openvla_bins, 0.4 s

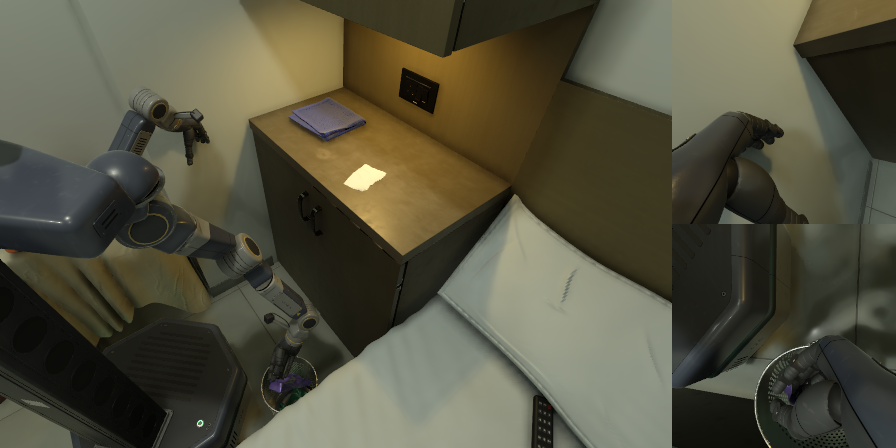R -198 481 1110, -27 92 -27, -33 17 93, 9, tips 15 39 123, 21 58 125, 4 67 126, -13 65 122, -28 65 110. L -426 -228 1088, 0 70 72, -14 71 -69, 96, tips 15 12 123, 21 -106 124, 4 -106 125, -13 -107 122, -28 -104 102. Camera 1417, 0 -70 -72

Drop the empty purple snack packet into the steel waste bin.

128 128 128 128 128 128 47 140 134 127 128 135 128 127 142 132 128 130 128 128 128 128 128 128 128 128 128 128 255 128 128 128 128 128 128 128 128 128 128 128 128 128 128 128
